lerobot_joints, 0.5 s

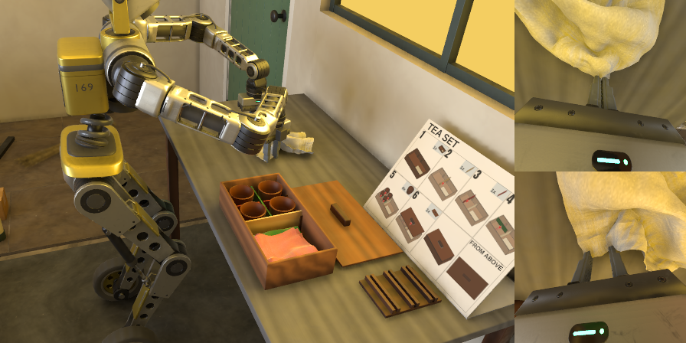R joints 68 26 -81 87 -110 88 -57, 471 -99 13, 0 -1 -100, 90 44 0, 30. L joints 85 22 -101 86 86 -77 -22, 467 71 36, 0 0 -100, -100 -5 0, 1. Torso joints 364. Base. Camera -58 -1337 803, 31 79 -53, 94 -32 7
{"right_j1.pos": 67.9, "right_j2.pos": 26.1, "right_j3.pos": -80.5, "right_j4.pos": 86.6, "right_j5.pos": -110.1, "right_j6.pos": 88.5, "right_j7.pos": -56.7, "right_grip.pos": 27, "left_j1.pos": 85.2, "left_j2.pos": 22.0, "left_j3.pos": -101.1, "left_j4.pos": 86.3, "left_j5.pos": 86.4, "left_j6.pos": -77.2, "left_j7.pos": -22.1, "left_grip.pos": 1, "t1.pos": 364.3, "forward.pos": 0.0, "left.pos": 0.0, "turn_left.pos": 0.0}

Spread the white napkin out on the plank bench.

{"right_j1.pos": 67.8, "right_j2.pos": 25.6, "right_j3.pos": -80.6, "right_j4.pos": 85.3, "right_j5.pos": -110.1, "right_j6.pos": 88.0, "right_j7.pos": -57.5, "right_grip.pos": 22, "left_j1.pos": 85.2, "left_j2.pos": 22.0, "left_j3.pos": -101.1, "left_j4.pos": 86.2, "left_j5.pos": 86.4, "left_j6.pos": -77.2, "left_j7.pos": -22.3, "left_grip.pos": 0, "t1.pos": 363.9, "forward.pos": 0.0, "left.pos": 0.0, "turn_left.pos": 0.0}
